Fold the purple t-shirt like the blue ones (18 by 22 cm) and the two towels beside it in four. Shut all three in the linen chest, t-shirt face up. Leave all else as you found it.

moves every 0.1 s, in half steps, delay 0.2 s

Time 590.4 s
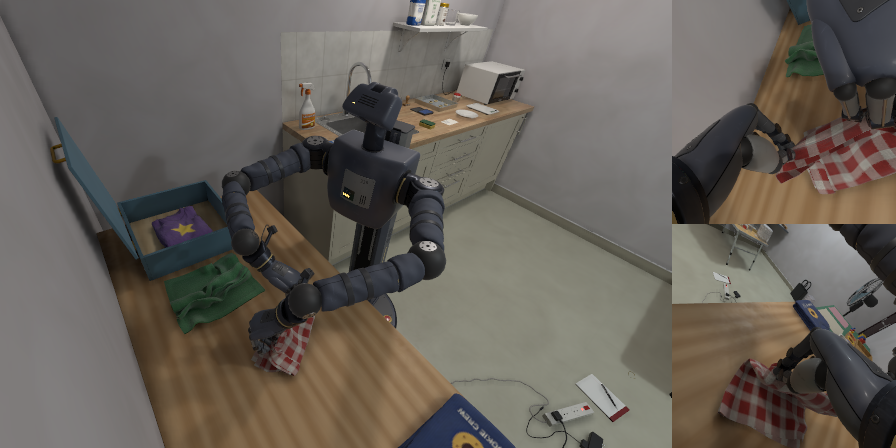C539 R487686401516599494592483465000t513543624i521547624m505554627r488547622l473549609e429647484 L475686366506600499599494485000t516463625i521451625m508450625r488453622l472451609e568631389

R485442505505500512500 L484440506501500507500
R487440506505500512500e503450497 L485442505500500506500
R488440505504500510500e505452496 L487440503500500506500
R490440504502500509500e504460499 L488440505501500504500
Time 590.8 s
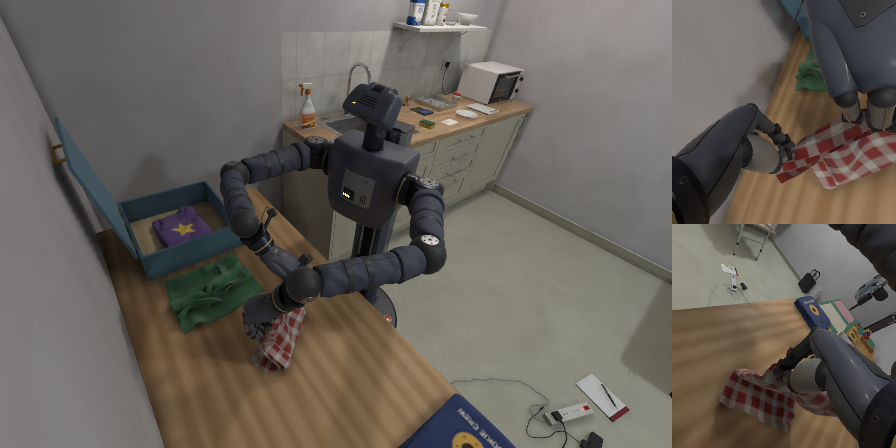C539 R484673402506600498593493465000t513544624i521547624m505554627r488547622l473549609e430637482 L471673367501600500599499485000t516463625i521451625m508450625r488453622l472451609e568627390

R490440504502500506500e506462498 L488440505
R488440505501500504500e506460498 L488440505500500503500
R488442505501500504500 L488442505500500503500
R490446504501500504500 L490446504
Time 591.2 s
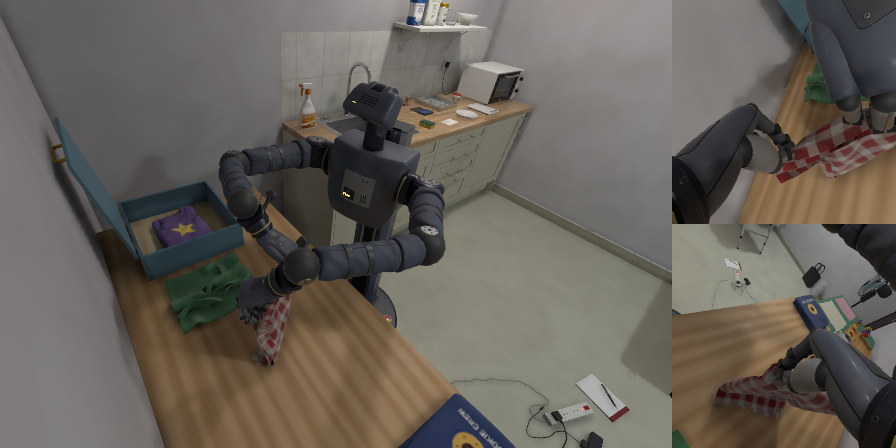C539 R480658403500600500593500464000t513544624i521547624m505554627r488547622l473549609e431625482 L468658368498600500599502485000t516463625i521451625m508450625r488453622l472451609e565620391

R493454504503500503500 L491454502501500502500
R494466502503500503500 L494466502
R496476501 L496476501
R498488501 L498488501498500501500
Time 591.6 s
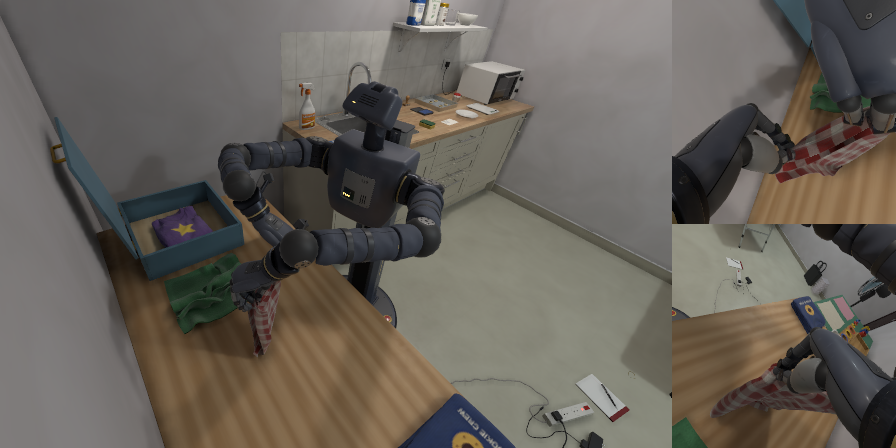C539 R478648404497600501593503464000t513544624i521547624m505554627r488547622l473549609e433619481 L466648369497600501599503485000t516463625i521451625m508450625r488453622l472451609e562616393

R500496500 Le503492500
hold
hold
hold
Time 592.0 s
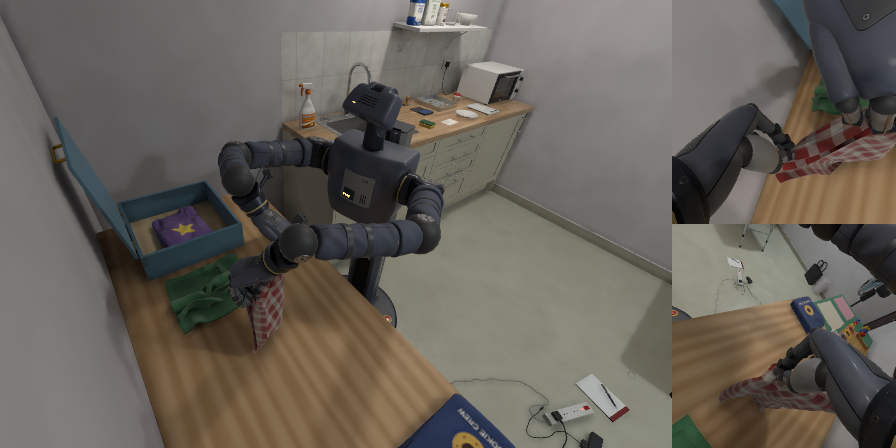C539 R478646404497600501593503465000t513544624i521547624m505554627r488547622l473549609e433619481 L466646369497600500599503485000t516463625i521451625m508450625r488453622l472451609e562614394

hold
hold
hold
hold
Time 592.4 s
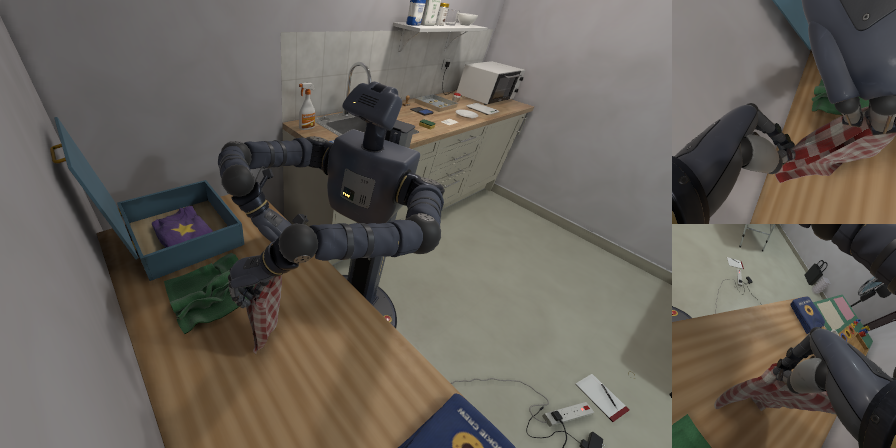C539 R478646404497600501593503465000t513544624i521547624m505554627r488547622l473549609e433619481 L466646369497600500599503485000t516463625i521451625m508450625r488453622l472451609e562614394

hold
hold
hold
L500498500
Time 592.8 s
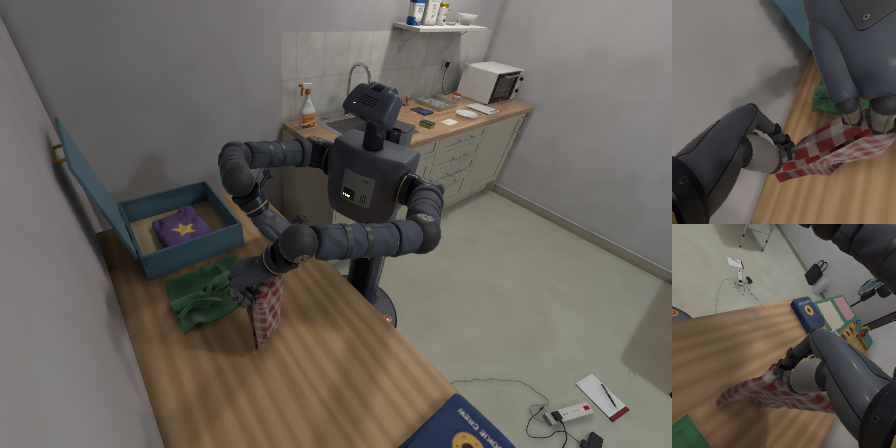C539 R478646404497600501593503465000t513544624i521547624m505554627r488547622l473549609e433619481 L466646369497600500599503485000t516463625i521451625m508450625r488453622l472451609e562614394

hold
hold
hold
hold
hold
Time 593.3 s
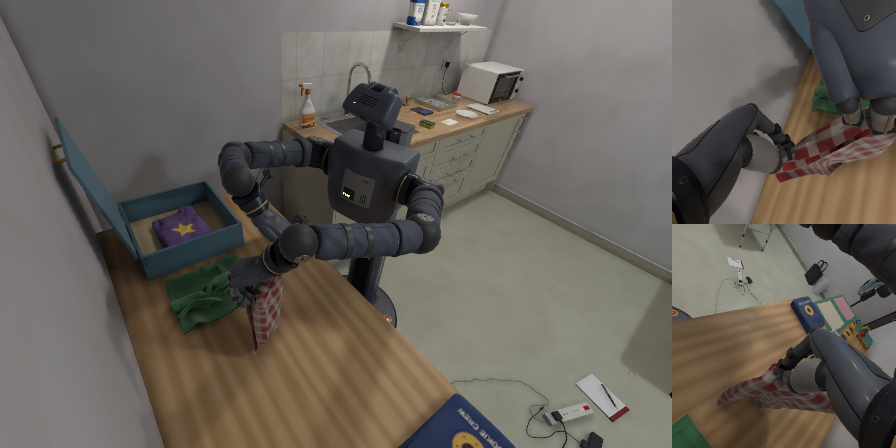C539 R478646404497600501593503465000t513544624i521547624m505554627r488547622l473549609e433619481 L466646369497600500599503485000t516463625i521451625m508450625r488453622l472451609e562614394

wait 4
R498478501 L498478501
R497456503 L496456501
R495446504e510468499 L495448504
R495452504 L495452504
R497472503 L497470503
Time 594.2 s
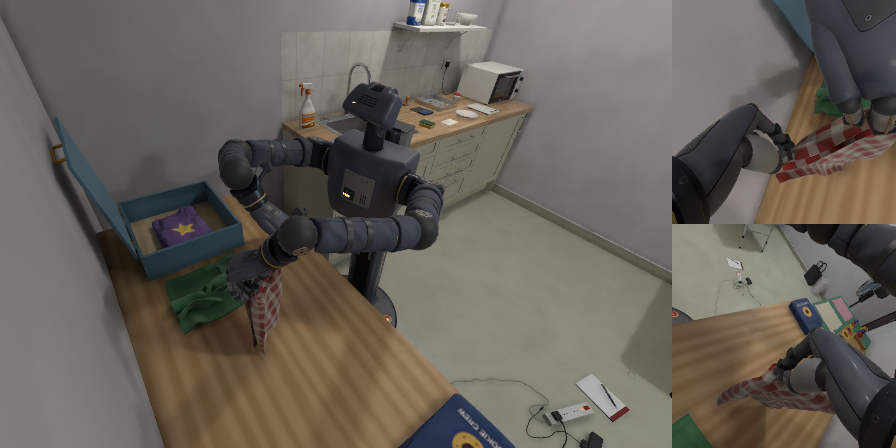C539 R477639404497600501593503465000t513544624i521547624m505554627r488547622l473549609e434615480 L465639369497600500599503485000t516463625i521451625m508450625r488453622l472451609e559611396

R500492500 L498492501
hold
hold
hold
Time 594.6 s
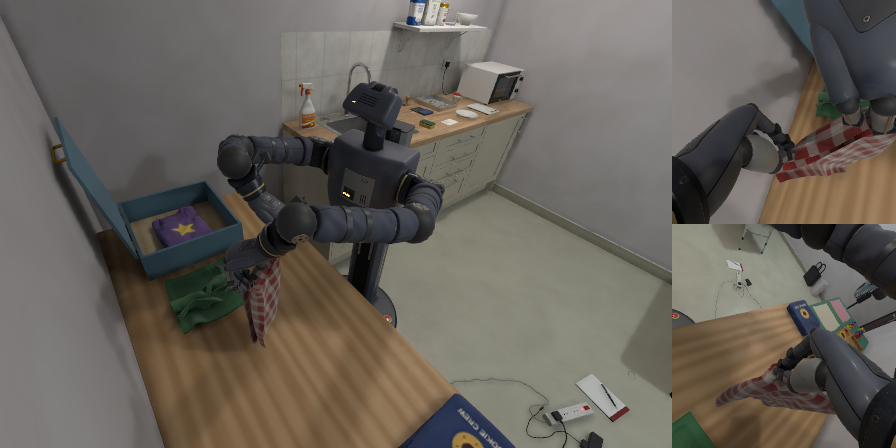C539 R477635405497600501593503465000t513544624i521547624m505554627r488547622l473549609e435613480 L465635369497600500599503485000t516463625i521451625m508450625r488453622l472451609e558609397

hold
hold
hold
hold
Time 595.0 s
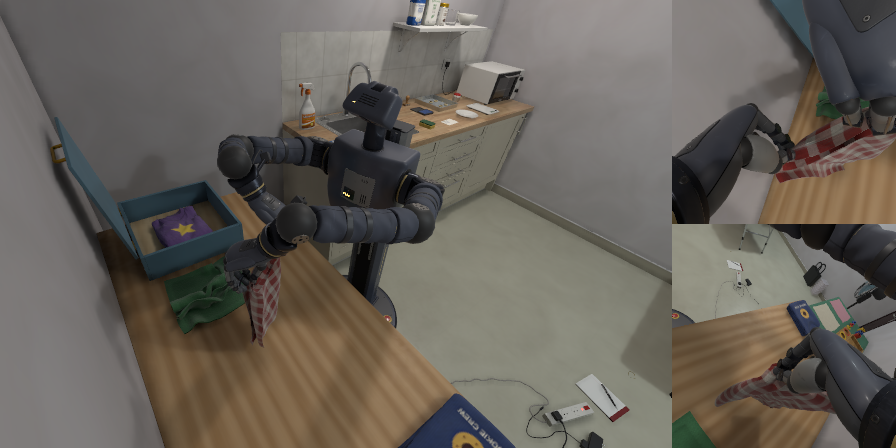C539 R477635405497600501593503465000t513544624i521547624m505554627r488547622l473549609e435613480 L465635370497600500599503485000t516463625i521451625m508450625r488453622l472451609e558609397

hold
hold
hold
hold
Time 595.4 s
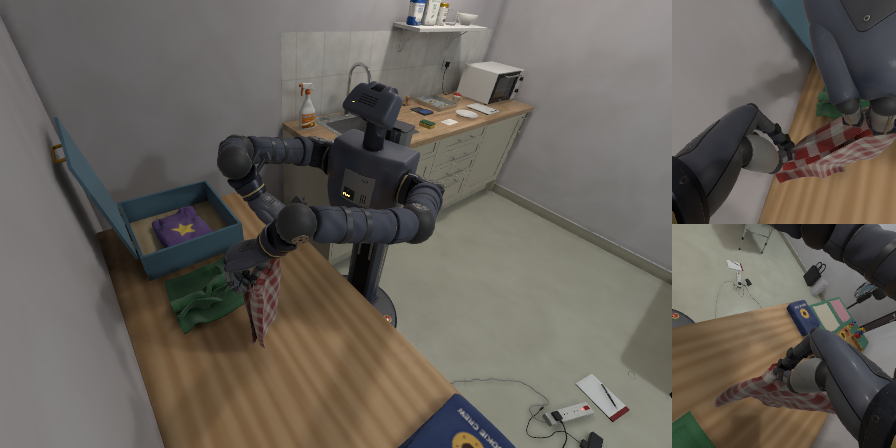C539 R477635405497600501593503465000t513544624i521547624m505554627r488547622l473549609e435613480 L465635369497600500599503485000t516463625i521451625m508450625r488453622l472451609e558609397

hold
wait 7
R497506497 L497504497
R495516491 L495508491
R497528487 L495514485
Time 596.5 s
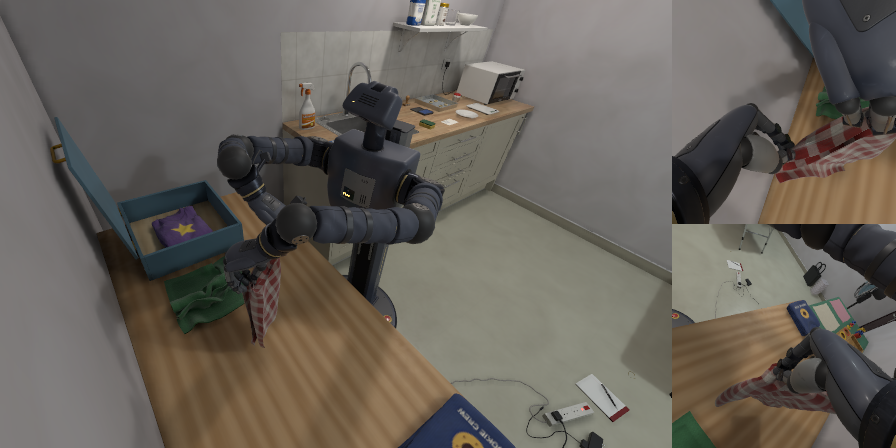C539 R477635405497600501593503465000t513544624i521547624m505554627r488547622l473549609e435613480 L465635369497600500599503485000t516463625i521451625m508450625r488453622l472451609e557609397

R500536484 L500520484
R504538486 L504524486
R511536491 L511524488
R520532499500500503500 L523524496501500502500
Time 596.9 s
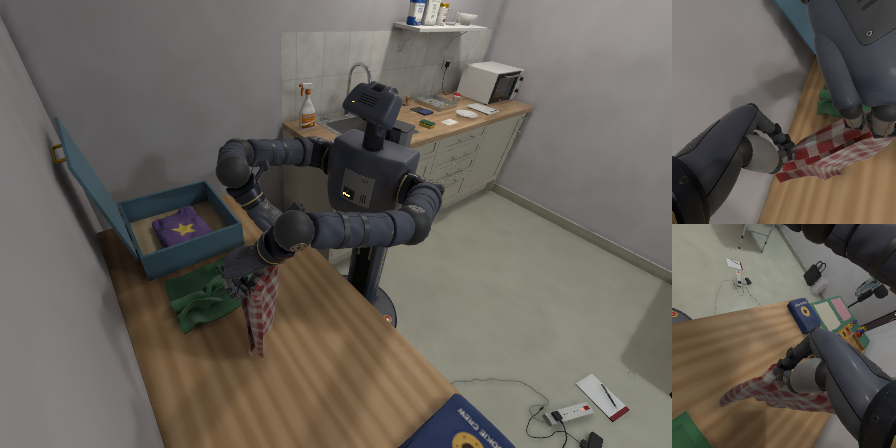C539 R476641402497600501593503465000t513544624i521547624m505554627r488547622l473549609e436616479 L464638367497600500599503485000t516463625i521451625m508450625r488453622l472451609e556611397

R526528506e497502503 L532522504500500503500
R531526508 L536520505500500503500e555504481
R531524508501500502500 L536520505
R529524506 L534520505501500502500
